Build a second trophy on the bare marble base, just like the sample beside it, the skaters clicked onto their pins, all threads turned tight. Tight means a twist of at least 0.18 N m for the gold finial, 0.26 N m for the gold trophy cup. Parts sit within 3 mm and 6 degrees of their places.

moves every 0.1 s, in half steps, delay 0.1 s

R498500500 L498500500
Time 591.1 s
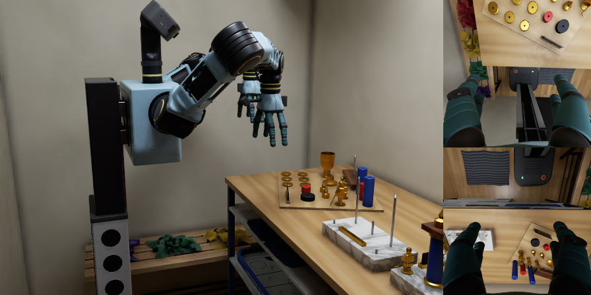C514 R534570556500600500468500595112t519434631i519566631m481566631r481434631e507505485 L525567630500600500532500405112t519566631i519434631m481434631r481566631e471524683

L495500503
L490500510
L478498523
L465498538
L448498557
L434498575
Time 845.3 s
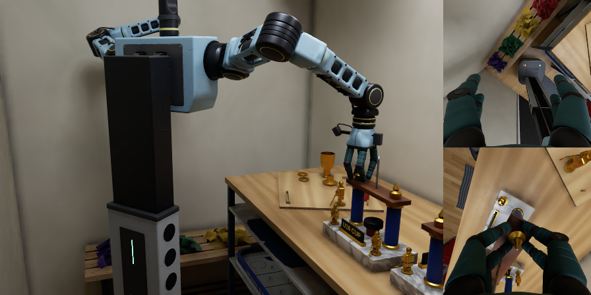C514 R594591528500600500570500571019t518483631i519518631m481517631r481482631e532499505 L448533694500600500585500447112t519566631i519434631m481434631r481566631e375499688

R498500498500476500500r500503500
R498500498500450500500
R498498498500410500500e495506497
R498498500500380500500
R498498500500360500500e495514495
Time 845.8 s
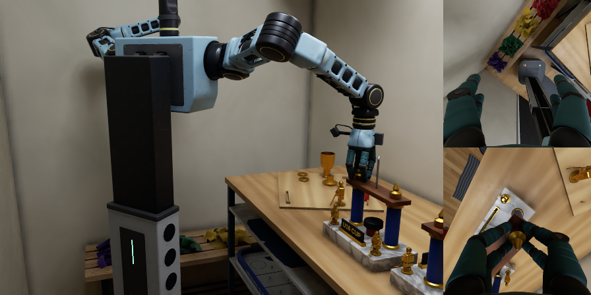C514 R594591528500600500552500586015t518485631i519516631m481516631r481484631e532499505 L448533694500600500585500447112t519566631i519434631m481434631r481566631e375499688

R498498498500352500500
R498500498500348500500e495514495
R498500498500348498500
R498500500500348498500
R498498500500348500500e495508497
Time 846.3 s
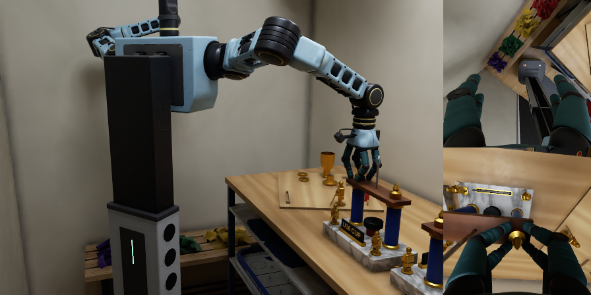C514 R594591528500600500443500582015t518485631i519516631m481516631r481484631e531501504 L448533694500600500585500447112t519566631i519434631m481434631r481566631e375499688

R498498500500348500500
R498498500500348500500e493512495
R498498498500348500500
R498498498500348500500e495508497
R498498498500348500500
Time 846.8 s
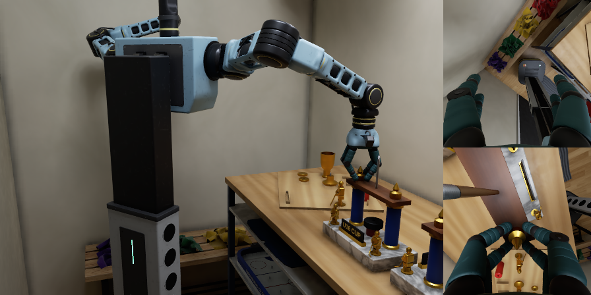C514 R594591528500600500401500488015t518485631i519516631m481516631r481484631e530503503 L448533694500600500585500447112t519566631i519434631m481434631r481566631e375499688

R498500498500348500500e495508497
R498500498500348498500
R498500498500348498500e495508497
R498498500500348500500
R498498500500348500500e495508497
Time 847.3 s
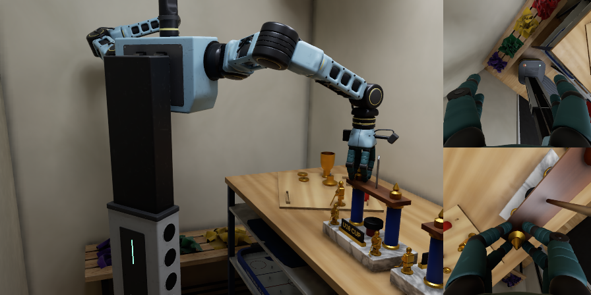C514 R594591528500600500465500406015t518485631i519516631m481516631r481484631e530504503 L448533694500600500585500447112t519566631i519434631m481434631r481566631e375499688

R498498500500348500500
R498500498500348500500e498508498
R498500498500348500500
R498500498500348500500e498506498
R498498500500348500500
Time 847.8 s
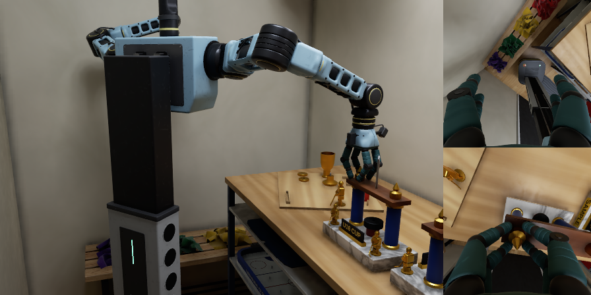C514 R594591528500600500567500426015t518485631i519516631m481516631r481484631e529505503 L448533694500600500585500447112t519566631i519434631m481434631r481566631e375499688

R498498500500352500500e498506498
R498498500500372500500
R498498498500400500500
R498500498500438500500
hold
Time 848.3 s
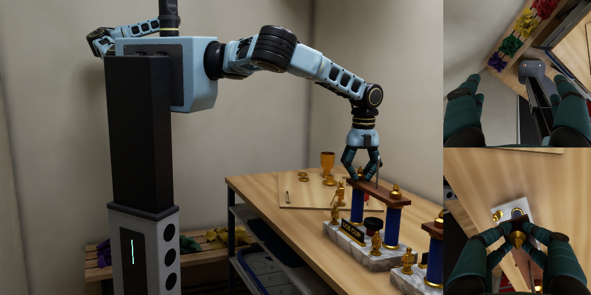C514 R594591528500600500600500508015t518485631i519516631m481516631r481484631e529506502 L448533694500600500585500447112t519566631i519434631m481434631r481566631e375499688

hold
R498498500
hold
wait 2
Rt500506500i500495500m500495500r500505500
hold
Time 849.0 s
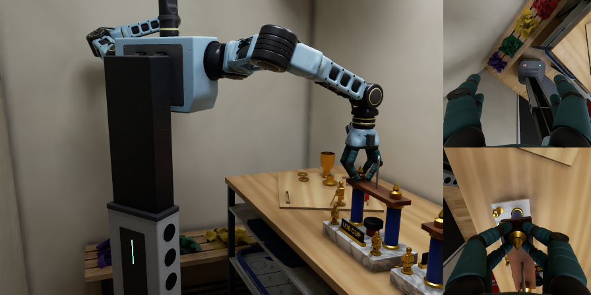C514 R594591528500600500599500516015t518485631i519516631m481516631r481485631e529505502 L448533694500600500585500447112t519566631i519434631m481434631r481566631e375499688

Rt500506500i500495500m500495500r500505500
Rt500506500i500495500m500495500r500505500
Rt500506500i500495500m500495500r500505500
Ri500495500m500495500r500505500
Rt500502499
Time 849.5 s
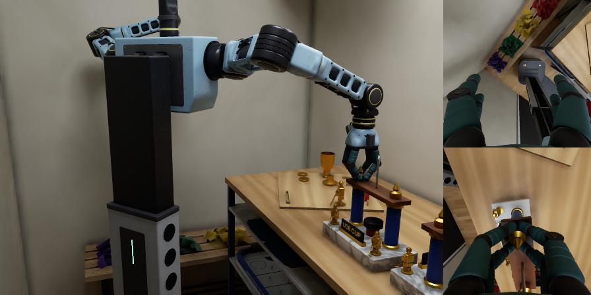C514 R594591528500600500599500516000t519494632i519509631m481509631r481492631e529505502 L448533694500600500585500447112t519566631i519434631m481434631r481566631e375499688

Rt500508497i500490496m500490496r500509496
Rt500513493i500482491m500482491r500518491
Rt500517491i500477487m500477487r500523487
R498498498500504500500t500511494i500482490m500482490r500518490
R498496500500524500500t499509495i500484491m500486492r500514492e498504498
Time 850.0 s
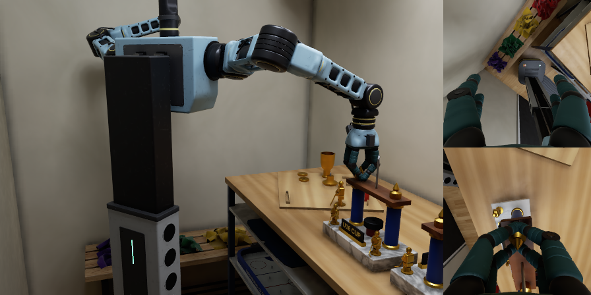C514 R594591528500600500599500516000t519499630i519504630m481503630r481497630e529505502 L448533694500600500585500447112t519566631i519434631m481434631r481566631e375499688

R498496500500550500500t499507496i500487493m500489494r500511494
R498496500500590500500
R498496500500620500500i500487493r500512494e500498500
R498498500500642500500t499509496i500485492m500487493r500514493
R498498500500648500500t499510495i500483491m500485491r500516491e500500500
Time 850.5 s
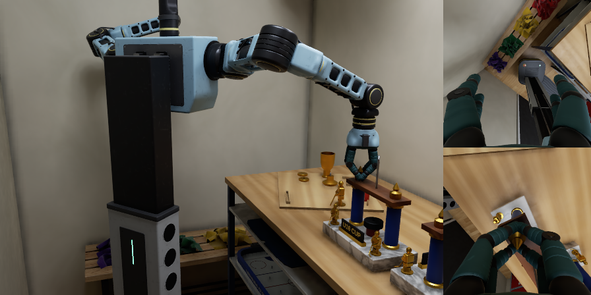C514 R594591528500600500597500474000t520498630i519504630m481503630r481497630e529505503 L448533694500600500585500447112t519566631i519434631m481434631r481566631e375499688

R498498500500652500500t499512494i500481490m500483490r500518490
R498498500500652500500t499511494i500482490r500517490e500500500
R498498500500652500500m500484491
R498498500500652500500t499510494i500483490m500485491r500516491e496496499
R498498500500652500500
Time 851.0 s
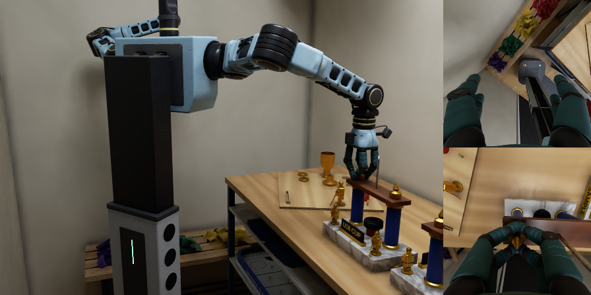C514 R594591528500600500513500401000t520498630i519504630m481503630r481497630e530505503 L448533694500600500585500447112t519566631i519434631m481434631r481566631e375499688

R498498498500652500500t499511494i500482489m500484490r500517490e502498502
R498498498500652500500t499512493i500480488m500482489r500519488
R498498498500652500500e502496502
R498498498500652500500
R498498500500652500500e502494502
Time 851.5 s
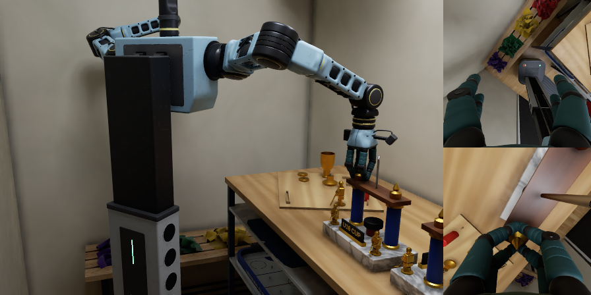C514 R594591528500600500418500443000t520498630i519504630m481503630r481497630e530503503 L448533694500600500585500447112t519566631i519434631m481434631r481566631e375499688

R498498498500652500500
R498498498500652500500e502496502
R498498498500652500500
R498498498500652500500r500518489e505494503
R496498499500652500500
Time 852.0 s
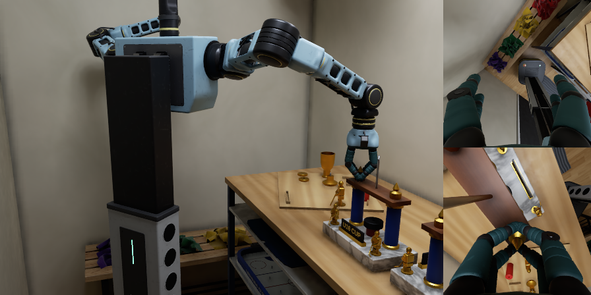C514 R595592528501600500411501546000t520498629i519504630m481503630r481497630e531502504 L448533694500600500585500447112t519566631i519434631m481434631r481566631e375499688

R496498499500652500500e505494503
R496498499502652500500
R496498499502652500500e500492502
R496498499502654500500
R496498501500650500500e505494503
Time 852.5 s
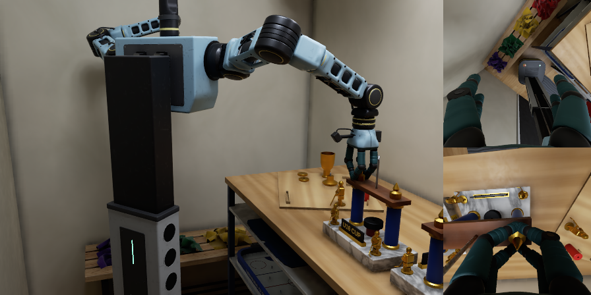C514 R595592528501600500499500600000t520498629i519504630m481503630r481497630e531500504 L448533694500600500585500447112t519566631i519434631m481434631r481566631e375499688

R496498501500628500500
R496498501500600500500t499512494
R496498501502562500500t499506496i500487492m500489493r500511493
Rt499495500i500501498m500502499r500498499
Rt499487501i500510500m500512501r500488501
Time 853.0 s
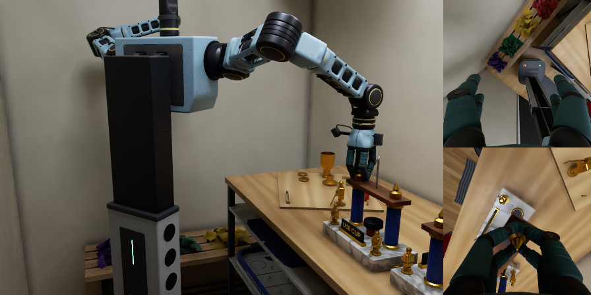C514 R595592528500600500569500572000t520498629i519504630m481503629r481497630e532498505 L448533694500600500585500447112t519566631i519434631m481434631r481566631e375499688

Rt499486502i500513501m500514502r500486502
R496496499t499487502i500513502m500514502r500486502
Rt499495501r500491501
Rt500499500i500502500m500502500r500498500
R500500498500496500500i500499500m500499500r500501500
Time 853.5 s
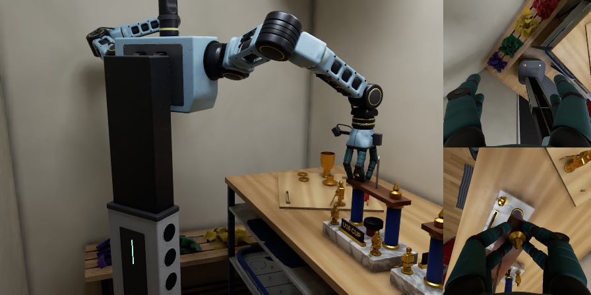C514 R594591528500600500570500571018t518483631i519517631m481517631r481482631e532498505 L448533694500600500585500447112t519566631i519434631m481434631r481566631e375499688

R500500500500476500500t500501500
R498498500500448500500e500508498
R498498500500410500500r500501500
R498498498500380500500e495512495
R498500498500360500500
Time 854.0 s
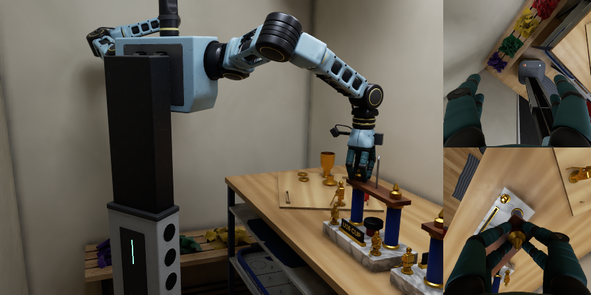C514 R594591528500600500544500590015t518484631i519516631m481516631r481484631e532499504 L448533694500600500585500447112t519566631i519434631m481434631r481566631e375499688

R498500498500352498500e493510495
R498500498500348498500
R498498500500348500500e493510495
R498498500498348500500
R498498500498348500500e497512496
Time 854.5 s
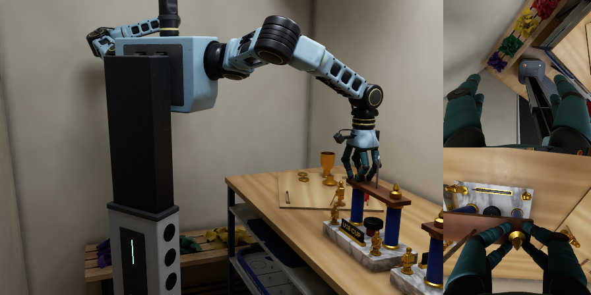C514 R594592528500600500443500582015t518484631i519515631m481516631r481484631e531501504 L448533694500600500585500447112t519566631i519434631m481434631r481566631e375499688

R498500500500348500500
R498500498500348500500e493510495
R498500498500348500500
R498498498500348500500e495510497
R498498500500348500500
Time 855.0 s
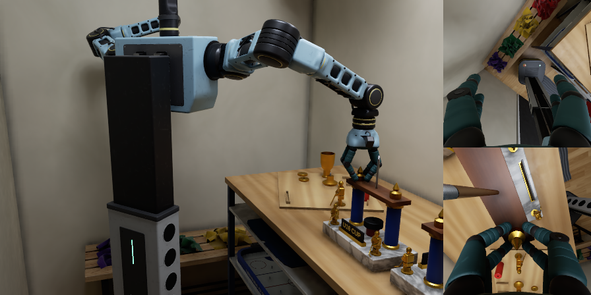C514 R594592528500600500401500487015t518484631i519515631m481516631r481484631e531503503 L448533694500600500585500447112t519566631i519434631m481434631r481566631e375499688

R498498500500348500500e495510497
R498500498500348500500
R498500498500348500500
R498500498500348500500e495506497
R498498500502348500500
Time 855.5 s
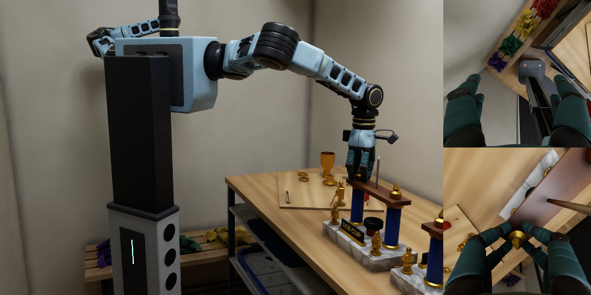C514 R594592528500600499465499406015t518484631i519515631m481516631r481484631e530504503 L448533694500600500585500447112t519566631i519434631m481434631r481566631e375499688

R498498498502348500500e495510497
R498500498500348500500
R498500498500348498500e493506497
R498500500500348498500
R498498500500348500500e498506498
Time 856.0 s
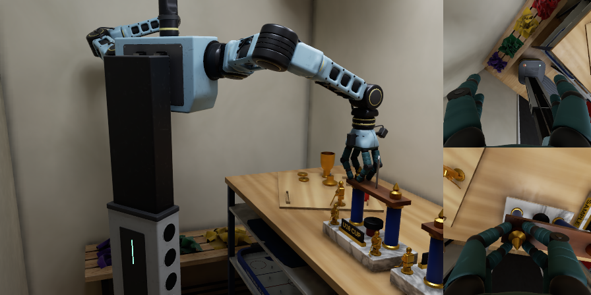C514 R594592528500600500567500426015t518484631i519515631m481516631r481484631e529505503 L448533694500600500585500447112t519566631i519434631m481434631r481566631e375499688

R498498500500352500500
R498498498500374500500e498504498
R498500498500400500500
R498500498500438500500
hold
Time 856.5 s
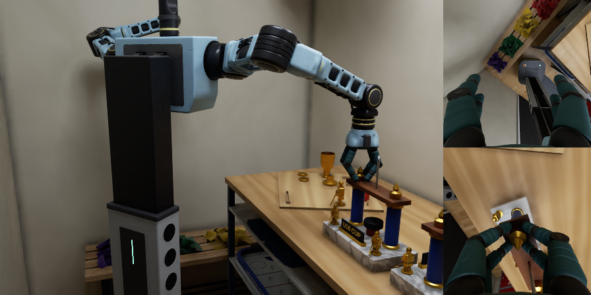C514 R594592528500600500600500508015t518484631i519515631m481516631r481484631e529506502 L448533694500600500585500447112t519566631i519434631m481434631r481566631e375499688

hold
hold
hold
R500498500
R500496500t500505500i500496500m500496500r500505500
hold
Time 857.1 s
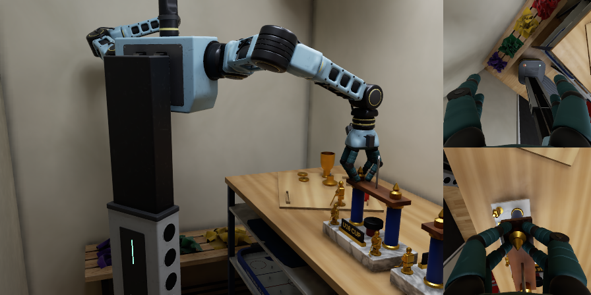C514 R595592528500600500599500516014t518485631i519515631m481515631r481485631e529506502 L448533694500600500585500447112t519566631i519434631m481434631r481566631e375499688

Rt500505500i500496500m500496500r500505500
Rt500505500i500496500m500495500r500505500
Rt500505500i500496500r500505500
Rt500505500i500496500m500496500r500505500
Rt500505500i500496500m500495500r500503500
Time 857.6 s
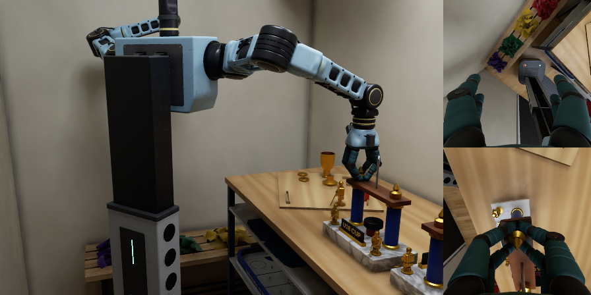C514 R595591528500600500599500516000t518492631i519509631m481510631r481492631e529506502 L448533694500600500585500447112t519566631i519434631m481434631r481566631e375499688

Ri500495500m500495500r500499500
Rt500502499i500499499m500499499r500503499
Rt500506496i500491495m500491495r500511495
Rt500512493i500483491m500484491r500519490
Rt500515492i500479488m500479488r500523487
R498498500500504500500m500481489
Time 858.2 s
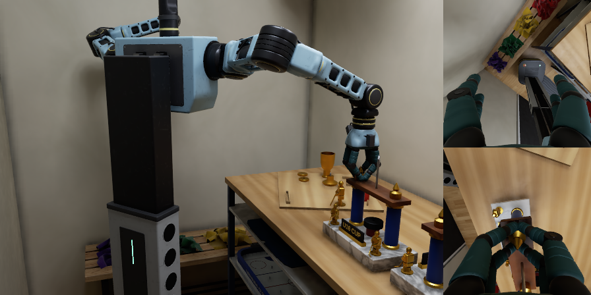C514 R595592528500600500599500516000t519498629i519505629m481505630r481494631e529506502 L448533694500600500585500447112t519566631i519434631m481434631r481566631e375499688

R498498498500522500500
R498498498500546500500e500502500
R498498500500584500500
R498498500500614500500t499506497i500488494m500490495r500513493e500500500
R498498500500634500500t499507497i500487494r500514493
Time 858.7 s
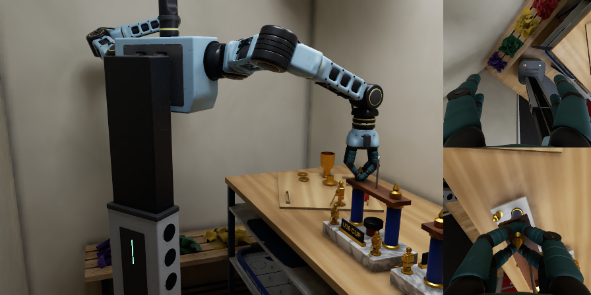C514 R594592528500600500597500477000t519499629i519505629m481503628r481496630e529505503 L448533694500600500585500447112t519566631i519434631m481434631r481566631e375499688

R498498500500642500500t499508496i500485492m500487493r500516491e500500500
R498498500500644500500t499510495i500483491m500485492r500518490
R498498500500644500500t499511494i500482490m500484491r500519489e500498500
R498498500500644500500
R498498500500646500500i500482489e500498500
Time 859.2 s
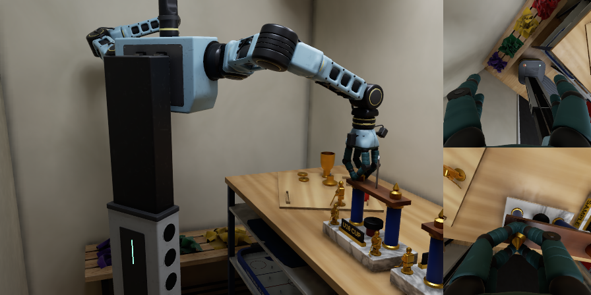C514 R594592528500600500531500405000t519498629i519504630m481503629r481497630e530505503 L448533694500600500585500447112t519566631i519434631m481434631r481566631e375499688

R498498498500646500500
R498498498500646500500e502498502
R498498498500646500500
R498498500500646500500r500519488e502496502
R498498500500644500500
